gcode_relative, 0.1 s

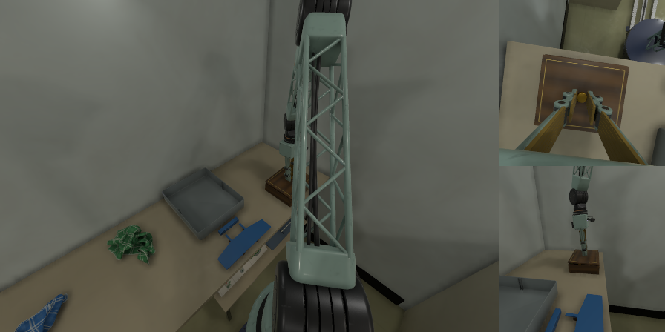R 465 -607 884, -10 0 -99, -2 100 0, 24. Base. Camera 41 150 1662, 54 -54 -65, -70 -71 0

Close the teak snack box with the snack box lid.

G91 G1 X-1.2 Y0.2 Z-0.2 A0.0 B0.0 C0.0 S0.0
